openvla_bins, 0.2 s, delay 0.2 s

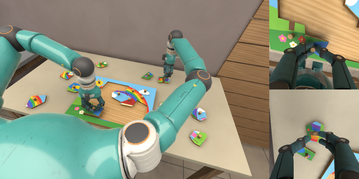R 200 -104 839, -5 71 70, 8 70 -71, 23, tips 0 -21 145, 12 19 147, -12 20 147. L -191 88 622, -6 71 70, 100 5 2, 3, tips 0 11 145, 12 -10 146, -12 -8 147. Base. Camera 1325, 6 -71 -70

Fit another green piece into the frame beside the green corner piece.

127 135 135 128 128 128 17 128 130 128 128 125 128 128 126 128 128 131 131 128 128 128 1 128 128 128 128 128 128 128 128 128 128 128 128
